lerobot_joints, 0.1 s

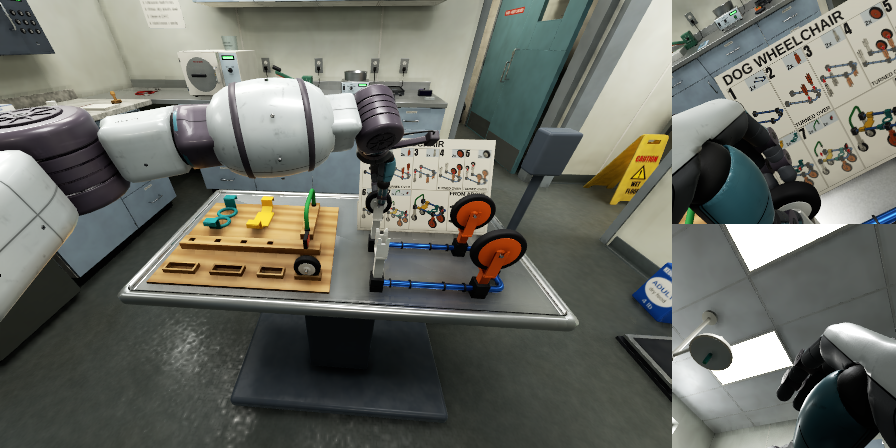R joints 50 26 45 94 141 -72 -54, 599 -557 309, 57 81 13, 0 -16 99, 50, tips 22 23 153, 30 93 155, 6 93 155. L joints 130 24 -90 97 56 -76 79, 838 -81 195, 7 -9 -99, -100 1 -7, 27, tips 22 -34 153, 34 -83 154, 9 -81 153. Torso joints 290. Base. Head 3 36. Camera 262 5 510, 81 4 -59, 5 -100 0
{"right_j1.pos": 49.6, "right_j2.pos": 26.5, "right_j3.pos": 45.2, "right_j4.pos": 94.5, "right_j5.pos": 140.8, "right_j6.pos": -71.6, "right_j7.pos": -54.3, "right_grip.pos": 42, "right_thumb_x.pos": 21.5, "right_thumb_y.pos": 22.7, "right_thumb_z.pos": 153.3, "right_index_x.pos": 29.7, "right_index_y.pos": 93.4, "right_index_z.pos": 154.7, "right_middle_x.pos": 5.9, "right_middle_y.pos": 93.4, "right_middle_z.pos": 154.5, "left_j1.pos": 130.3, "left_j2.pos": 24.1, "left_j3.pos": -89.6, "left_j4.pos": 97.3, "left_j5.pos": 56.0, "left_j6.pos": -75.9, "left_j7.pos": 78.7, "left_grip.pos": 23, "left_thumb_x.pos": 21.5, "left_thumb_y.pos": -34.3, "left_thumb_z.pos": 152.5, "left_index_x.pos": 33.5, "left_index_y.pos": -82.9, "left_index_z.pos": 154.2, "left_middle_x.pos": 8.9, "left_middle_y.pos": -80.8, "left_middle_z.pos": 152.5, "t1.pos": 290.3, "forward.pos": 0.0, "left.pos": 0.0, "turn_left.pos": 0.0, "pan.pos": 3.1, "tilt.pos": 36.0}

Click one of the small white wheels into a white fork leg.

{"right_j1.pos": 49.6, "right_j2.pos": 26.5, "right_j3.pos": 45.2, "right_j4.pos": 94.4, "right_j5.pos": 140.8, "right_j6.pos": -71.6, "right_j7.pos": -54.4, "right_grip.pos": 43, "right_thumb_x.pos": 21.5, "right_thumb_y.pos": 22.7, "right_thumb_z.pos": 153.4, "right_index_x.pos": 29.7, "right_index_y.pos": 93.7, "right_index_z.pos": 154.7, "right_middle_x.pos": 5.9, "right_middle_y.pos": 93.6, "right_middle_z.pos": 154.5, "left_j1.pos": 130.3, "left_j2.pos": 24.1, "left_j3.pos": -89.5, "left_j4.pos": 97.3, "left_j5.pos": 56.1, "left_j6.pos": -76.0, "left_j7.pos": 78.6, "left_grip.pos": 28, "left_thumb_x.pos": 21.5, "left_thumb_y.pos": -31.3, "left_thumb_z.pos": 153.5, "left_index_x.pos": 33.6, "left_index_y.pos": -84.9, "left_index_z.pos": 155.2, "left_middle_x.pos": 8.9, "left_middle_y.pos": -89.8, "left_middle_z.pos": 155.5, "t1.pos": 290.3, "forward.pos": 0.0, "left.pos": -0.1, "turn_left.pos": 0.0, "pan.pos": 2.9, "tilt.pos": 36.1}
